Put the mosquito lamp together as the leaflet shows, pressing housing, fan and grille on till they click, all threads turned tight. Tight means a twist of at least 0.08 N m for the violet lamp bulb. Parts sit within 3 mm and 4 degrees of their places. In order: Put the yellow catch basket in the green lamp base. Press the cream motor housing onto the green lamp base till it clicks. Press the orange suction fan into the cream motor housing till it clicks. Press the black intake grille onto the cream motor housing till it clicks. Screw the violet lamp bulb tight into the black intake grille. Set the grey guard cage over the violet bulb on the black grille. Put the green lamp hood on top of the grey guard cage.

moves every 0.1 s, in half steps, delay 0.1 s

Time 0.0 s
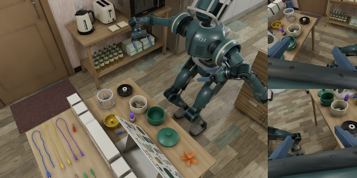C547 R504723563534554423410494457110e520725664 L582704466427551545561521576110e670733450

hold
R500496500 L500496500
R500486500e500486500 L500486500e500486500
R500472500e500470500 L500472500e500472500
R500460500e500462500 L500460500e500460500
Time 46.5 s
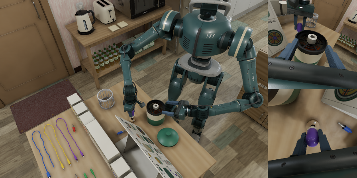C547 R478762448500600499470499405028e474698523 L527744444412525541543500591071e648729439

R525446500502434499500 L487514506
R526448502502434499500 L494512502
R528450502500434500500 L498512501
R528450502500432500500 L500510500
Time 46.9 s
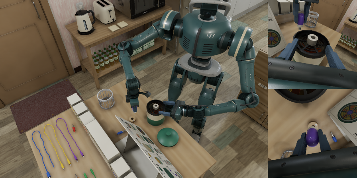C547 R484749448500600500517500402028e472693522 L523747445412525541542500591071e645731440

R528448502502432499500 L503514501
R529448499500432500500
R531452499500432500500 L502512499499500498500
R534462500502432499500
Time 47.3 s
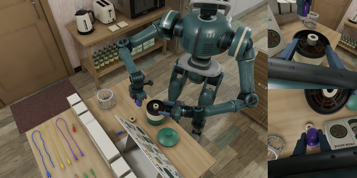C547 R490738448499600499564500423028e472687521 L523747446412524541542500591070e644731441

R540472500502432499500
R547486502500434500500
R555496501500434500500
R559504500502432499500
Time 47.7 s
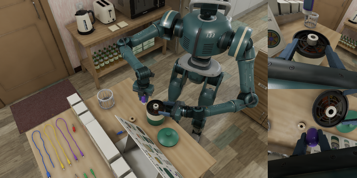C547 R499732449499600499594501465028e472684518 L523747446412524541542500591070e644731441

R557506501502432499500
R555508501499436498500
R549508501499444498500
R530506501500466500500
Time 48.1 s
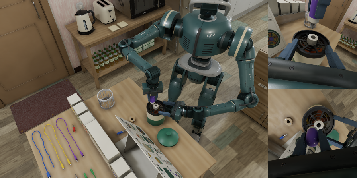C547 R513733449500600499598501521028e476685513 L523747446412524541542500591070e644731441

R508502499500488500500
hold
hold
hold
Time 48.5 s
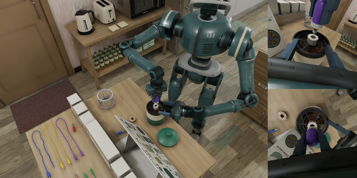C547 R516733449500600499595501531028e476685512 L523747446412524541542500591070e644731441

hold
R500512500
R500524500502500499500
R500522500
R499516498
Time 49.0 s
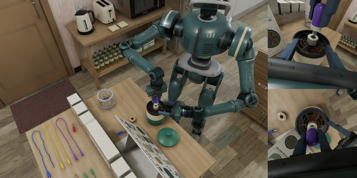C547 R516736449500600500595500531028e476686512 L523747446412524541542500591070e644731441

R499514498
R500512500
R500508500
hold
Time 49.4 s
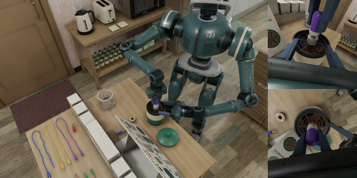C547 R516739449500600500595500531028e476687513 L523747446412524541542500591070e644731441

hold
R500504500500546500500
R500504500500592500500
R500504500500608500500
R500504500500610500500
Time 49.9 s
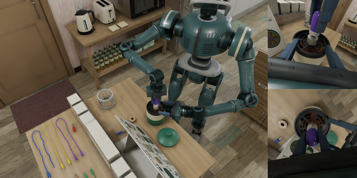C547 R515739449500600500600500498028e476688513 L523747446412524541542500591070e644731441

R500504500500610500500
R498504501500610500500
R498504501500608500500
R500504500500610500500
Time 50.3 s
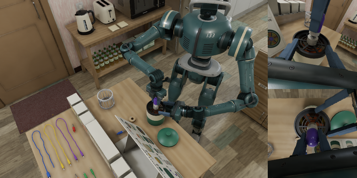C547 R515739449500600500566500425028e477690513 L523747446412524541542500591070e644731441

R500504500500610500500
R500504500500610500500
R500504500500610500500
R500504500500610500500
